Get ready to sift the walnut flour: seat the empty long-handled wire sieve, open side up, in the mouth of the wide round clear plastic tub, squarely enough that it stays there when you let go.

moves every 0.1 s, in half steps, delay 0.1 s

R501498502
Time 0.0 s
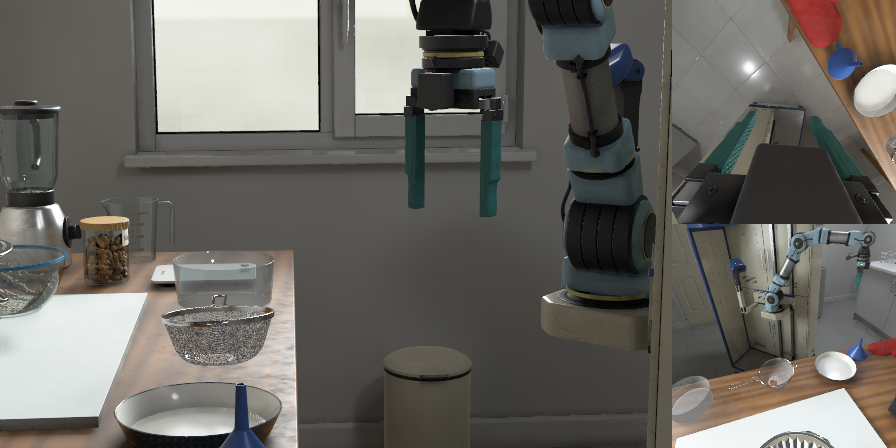C509 R530545541501600501424500565080e575482619

R494500515500498500500
R485504535500496500500e494488531
R472508561498494501500e496480549
R463512584498490501497
R458512598498488501500
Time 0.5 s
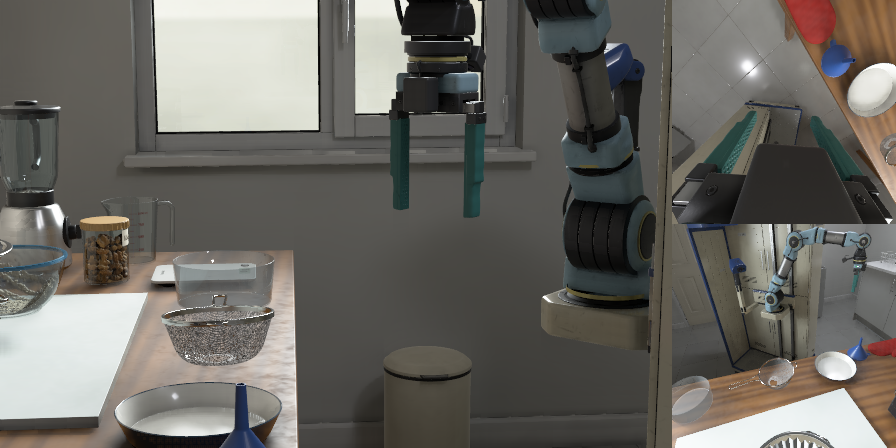C509 R526546551500600500421500562077e575480625

R458514601498488501500
R458514601498488501500
R457512599498488501496
R455512601500486503500
R457514599501486502500
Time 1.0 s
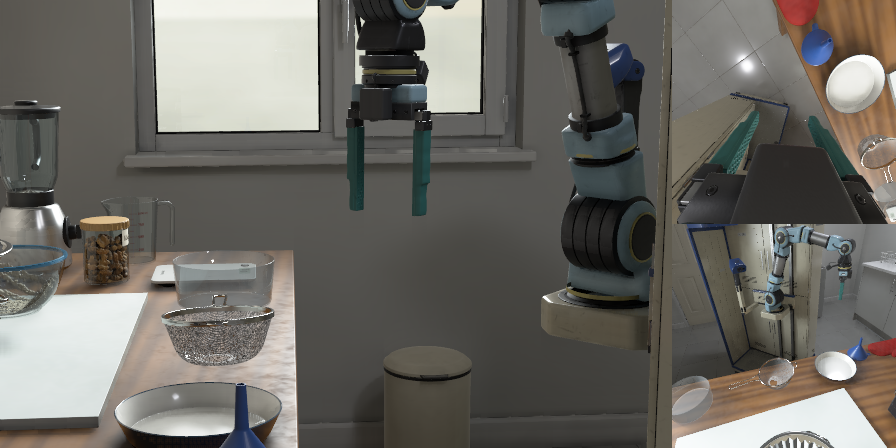C509 R514550579499600498415500552073e579474640

R457514599500488500500
R457514599498488501497
R455514601498488501500
R457514599498488501500
R458514598500488503500
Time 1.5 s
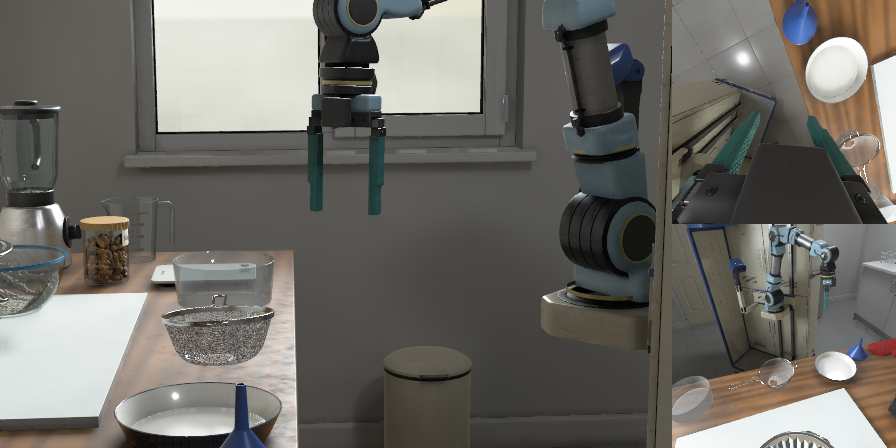C509 R502555606499600496409501541070e580472649

R458514601501488502497
R457514602500488500500
R458516598498488501500
R457514599498488501500
R458514598500488500497
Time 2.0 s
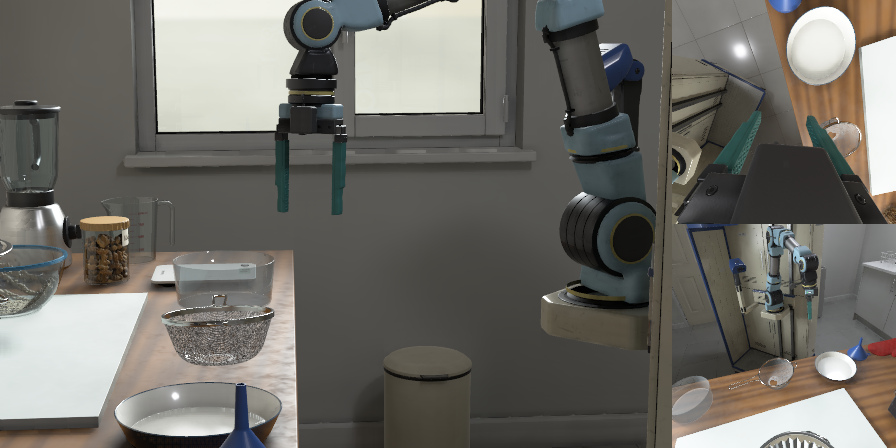C509 R490559633499600495405500530067e577472654

R457516599500488500500
R457516599500488503500
R458518598500488503500
R458518601498488501496
R457520599498488501500
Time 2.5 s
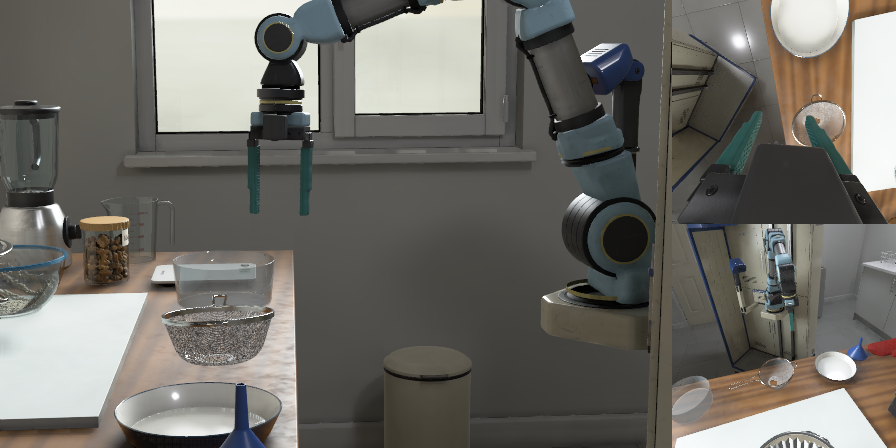C509 R478564660499600493402500519060e567475658

R459522595498488501500
R460524597500488500500
R458526598500488500497
R457528596498488501500
R459532595498488501500
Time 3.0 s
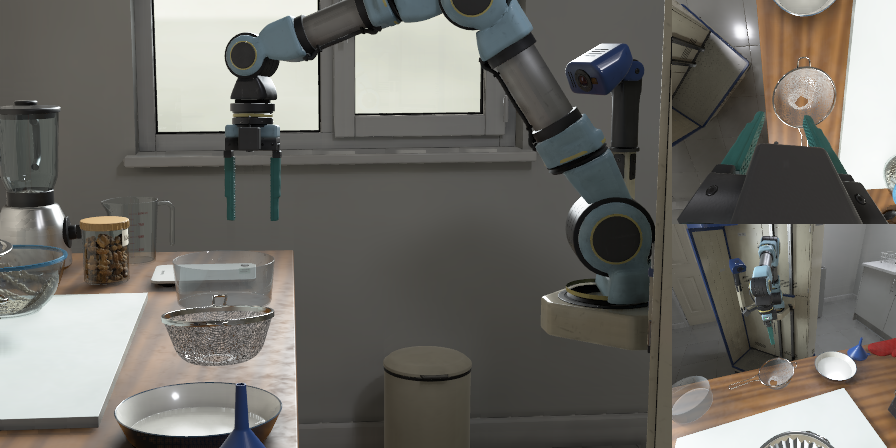C509 R466571687500600491400501507057e551483667

R461536591498488501500
R462542590498488501497e443550544
R462550587500488500500
R463558579500488500500
R470564565498490501500
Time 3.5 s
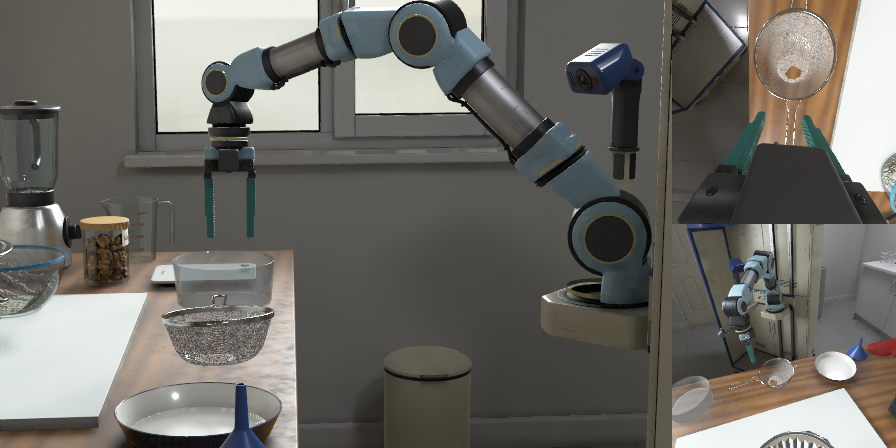C509 R455583712501599489400501495054e535496680

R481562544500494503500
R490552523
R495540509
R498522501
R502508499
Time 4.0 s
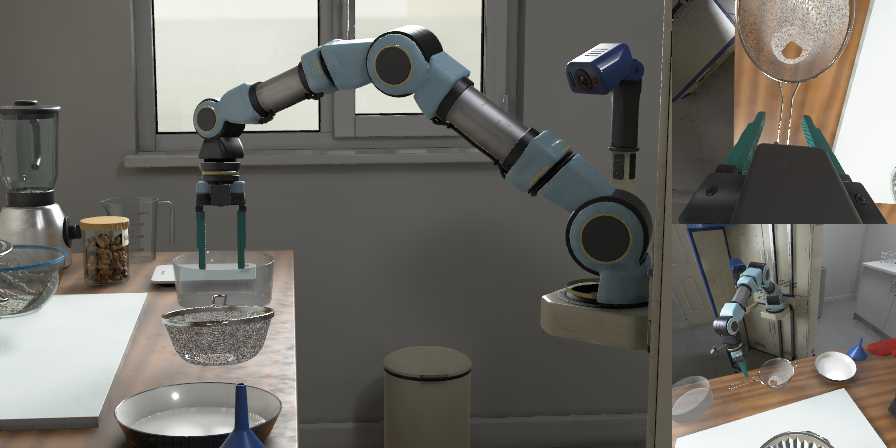C509 R451598720501599489400500491054e527507688

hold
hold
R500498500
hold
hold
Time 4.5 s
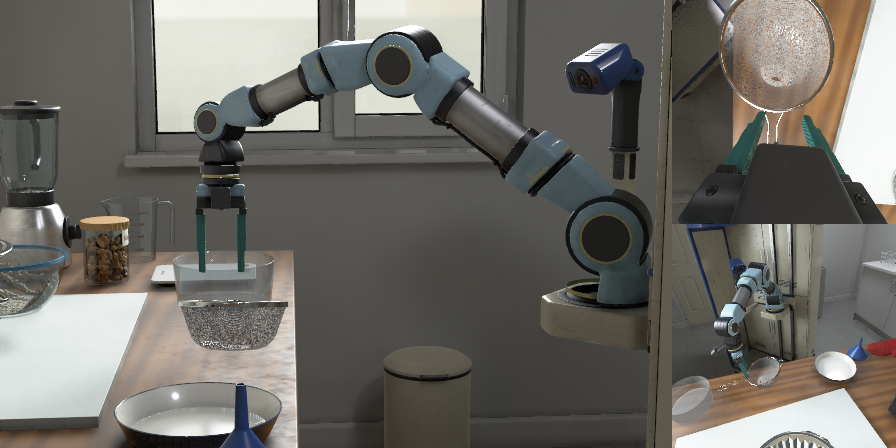C509 R451598720501599489400500491054e527508688

hold
R505510519494500499514
R509526539486500499500
R511540558477500498500
R512550562475498497500
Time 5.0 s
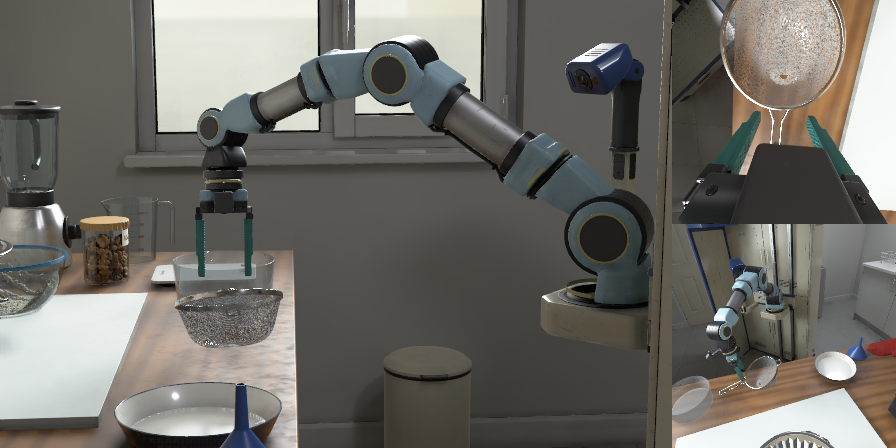C509 R452602726502598482400500491068e526511693

R514564558479500499500
R511572540484500500500
R507566512
R504556492497500500460
R503538487500500500460
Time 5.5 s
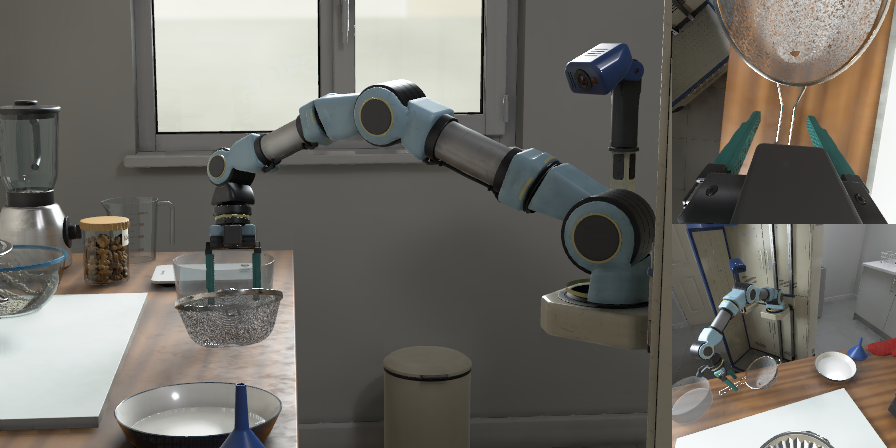C509 R454620736503594467400500491068e523529709

R502522493500500500460
R500508497501500502460
R502502499501500502460
R502496499500500500460
hold
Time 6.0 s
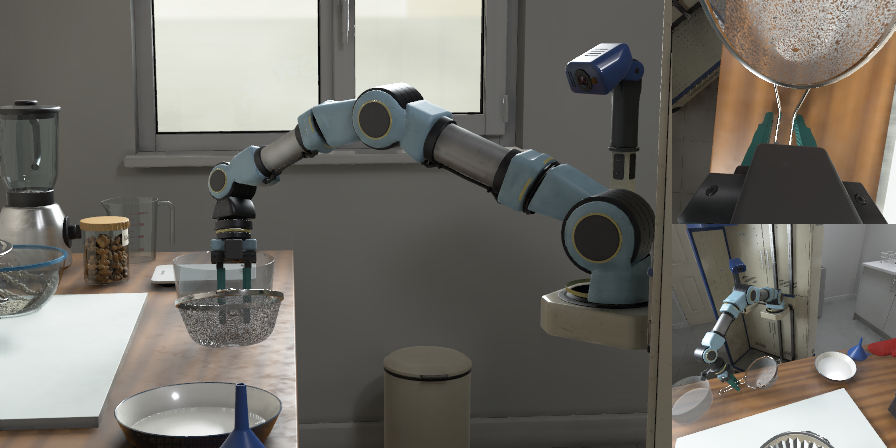C509 R454625735503594467400500491027e522530709

hold
hold
hold
hold
hold
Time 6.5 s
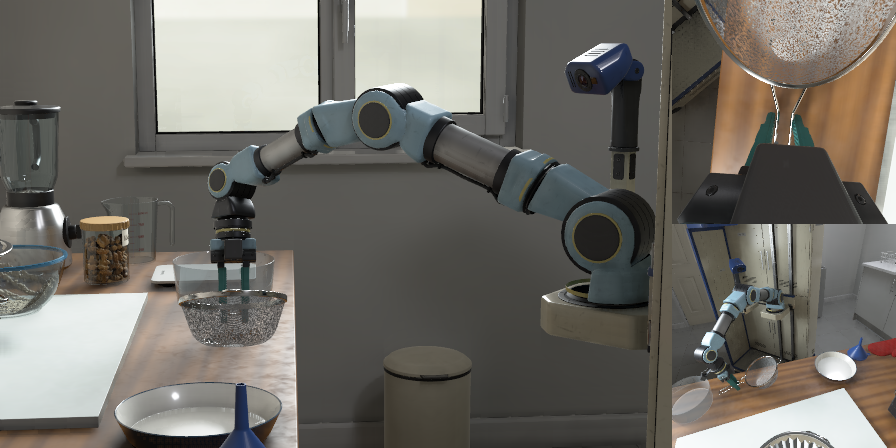C509 R454624735503594467400500491025e522530709

R502496499
hold
hold
hold
R501478502506500501500
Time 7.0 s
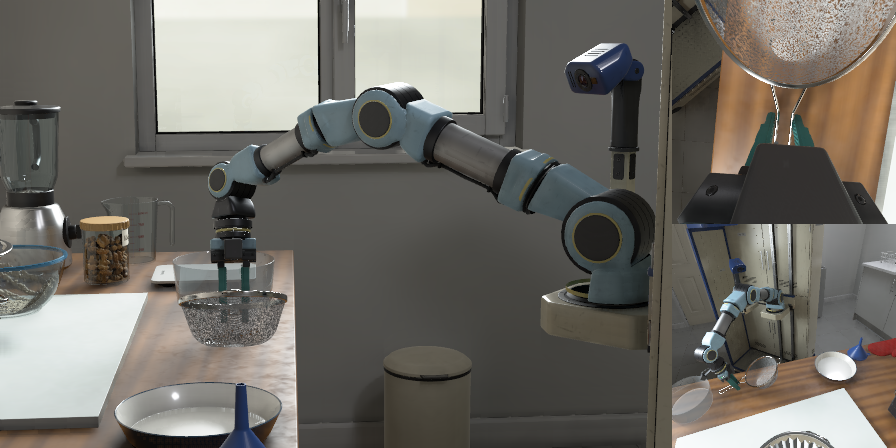C509 R454624735503595468400500491025e522530709

R502456506513500500500
R501434507520500499500e503454459
R502418509523500497500
R500408510527500496500
R502412512526498497500
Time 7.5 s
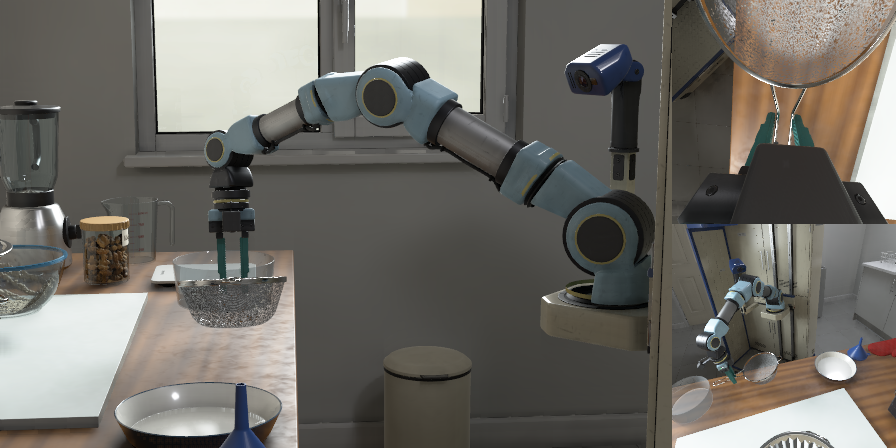C509 R454609737504599484400503491025e523520701

R502426509522498498500
R503442507517500499500
R501468502510500500500
hold
R500496500
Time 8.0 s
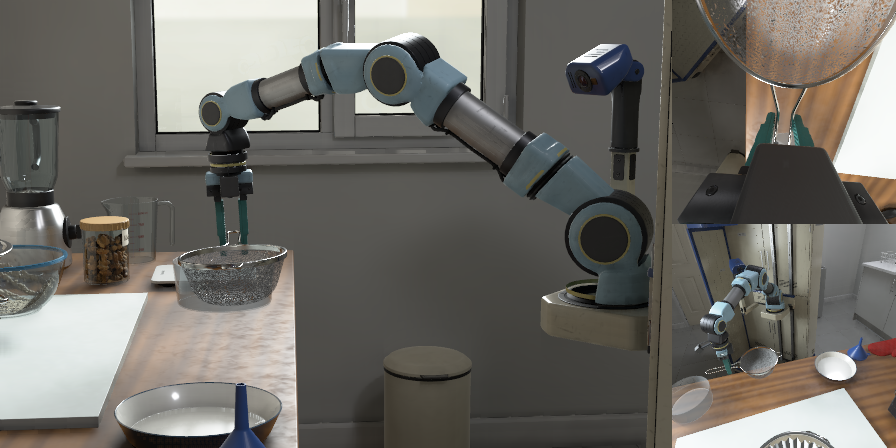C509 R454594739505600501401505491025e526511692

hold
R503496500
R507496505498508501500
R509492511498516501500
R512488518498526501500
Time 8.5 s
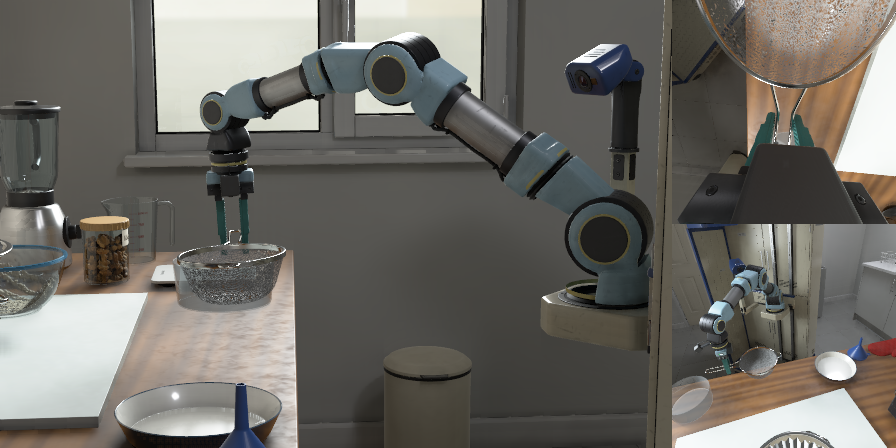C509 R455594740505600501400505495025e526510692

R515486524500532500500
R515486529500534500500
R517486530498534501500
R518486529498536501500
R518488529500536500500
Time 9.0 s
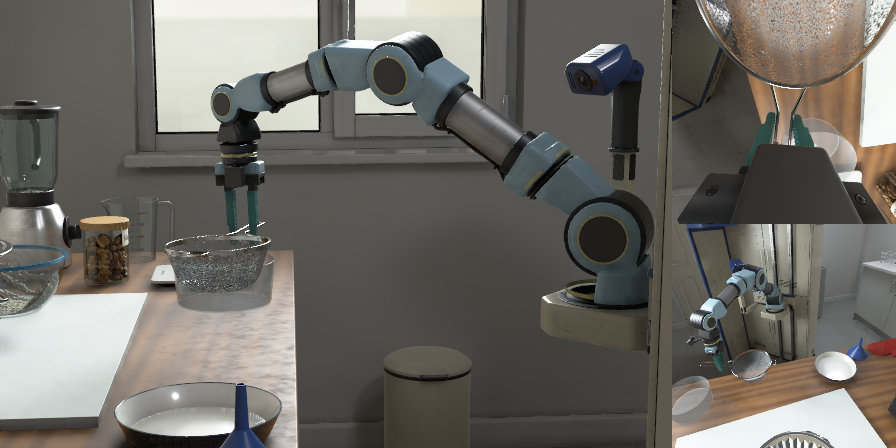C509 R459591747504600499404505526025e527510695

R517488527500534500500
R517488527500534503500
R518488529500534503500
R518490529498536501500
R517492530500536500500
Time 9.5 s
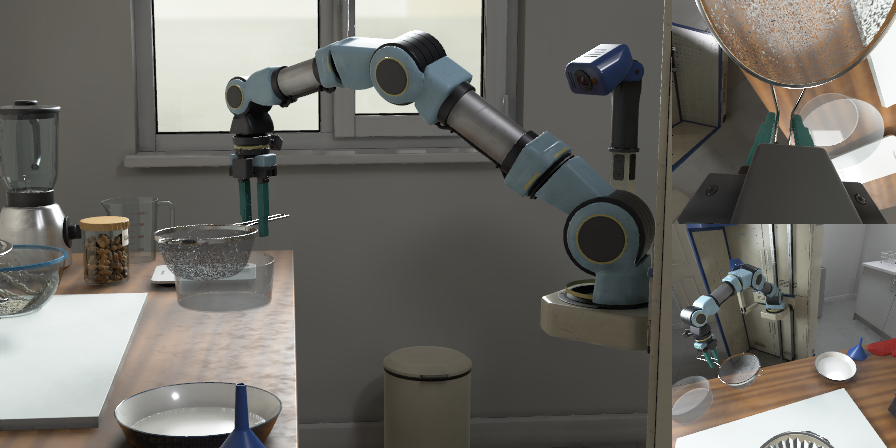C509 R463588755503600498418504557025e529510698

R518492529500534500500e498504504
R518492529501534502500e499502506
R517494530501534502500
R517496530501536502500
R518496529500536503500
